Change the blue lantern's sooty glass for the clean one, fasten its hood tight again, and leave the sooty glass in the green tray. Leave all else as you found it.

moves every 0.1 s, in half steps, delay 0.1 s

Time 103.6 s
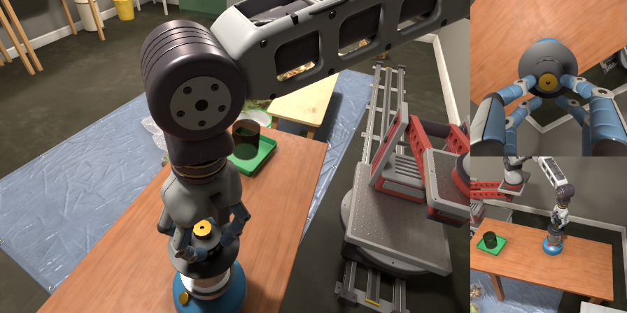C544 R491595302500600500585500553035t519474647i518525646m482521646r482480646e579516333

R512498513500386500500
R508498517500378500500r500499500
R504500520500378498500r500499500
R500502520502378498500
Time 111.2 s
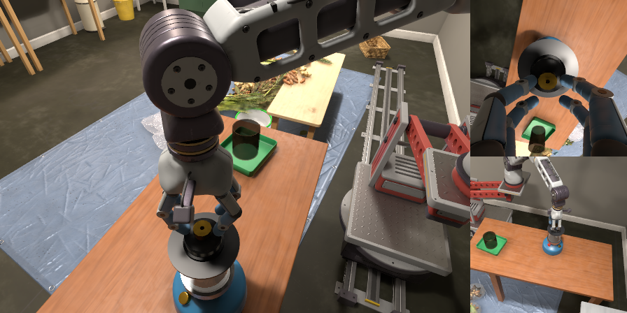C544 R488596311500600500400500492033t519475647i518525646m482524646r482476647e578517337

R485500490502384500500
R486500485500384500500
R488502485500384498500
R494500485502384498500
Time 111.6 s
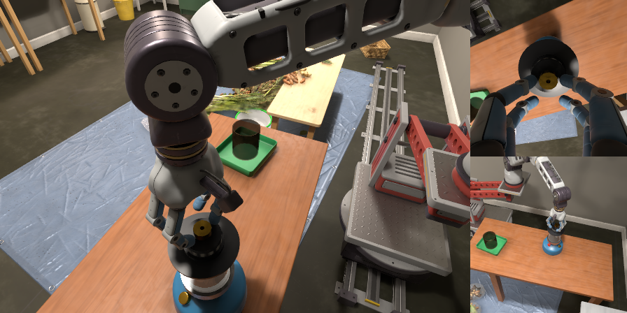C544 R485596308500600500450500414033t519475647i518525646m482524646r482476647e575522335

R498500482502384500500
R502500482500382500500
R504500483500382498500
R508500485500384498500
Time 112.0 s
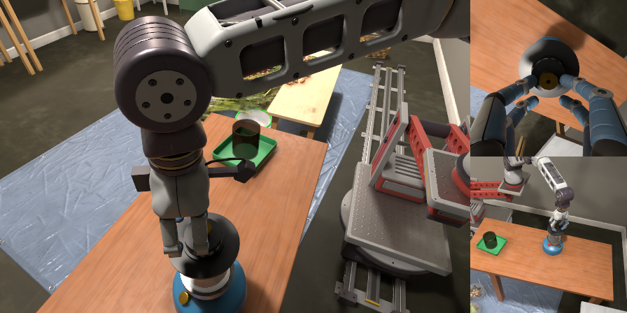C544 R485596305500600500533500405033t519475647i518525646m482524646r482476647e574523333

R510500485500384500500t500503499i500499500m500499500r500501500
R515498488500384500500t500506499i500495500m500495500r500505500
R515500492502388500500i500492500m500492500r500508500
R512500497500426500500t500505500i500490500r500505500
